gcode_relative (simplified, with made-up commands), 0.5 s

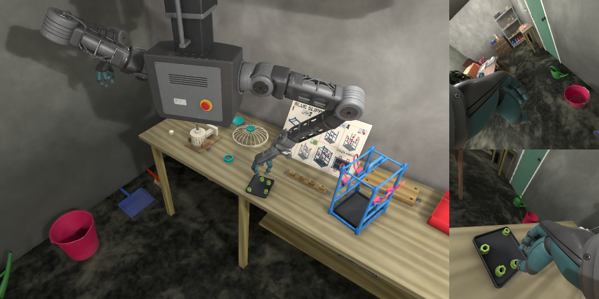R 93 -259 60, 0 0 -100, -33 95 0, 21, tips 15 28 123, 24 64 125, 6 65 124, -10 40 66. L 113 522 453, -1 1 -100, 95 -30 -1, 26, tips 15 -26 124, 24 -68 126, 6 -67 125, -10 -40 66. Base. Camera -968 -420 1078, 74 25 -63, 29 -96 -3

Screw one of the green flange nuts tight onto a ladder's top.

T1 G91 G1 X0.6 Y-0.4 Z-3.1 A0.0 B0.0 C0.0 S24.0
T1 M100 (thumb) -0.9 -9.1 2.8
T1 M100 (index) 1.0 5.2 1.7
T1 M100 (middle) 0.0 6.3 2.0
T1 M100 (ring) 0.0 0.0 1.0
T2 G91 G1 X0.0 Y0.0 Z0.0 A0.0 B0.0 C0.0 S26.8
